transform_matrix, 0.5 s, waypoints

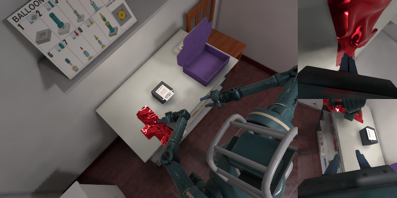R 389 -263 98, 63 45 -63, 71 0 71, 50. L 553 11 26, 64 53 -56, 3 70 71, 2. Base. Camera 140 194 1247, 43 -19 -88, -70 -68 -20
right matrix: -0.319 0.706 0.632 0.389 0.892 -0.001 0.452 -0.263 0.320 0.708 -0.629 0.098; gripper: 0.050
left matrix: -0.770 0.030 0.637 0.553 0.470 0.702 0.535 0.011 -0.431 0.711 -0.555 0.026; gripper: 0.002
base: 0.000 0.000 0.000

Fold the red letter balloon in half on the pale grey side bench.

left matrix: -0.772 0.030 0.635 0.554 0.456 0.722 0.520 0.025 -0.443 0.692 -0.571 0.068; gripper: 0.000
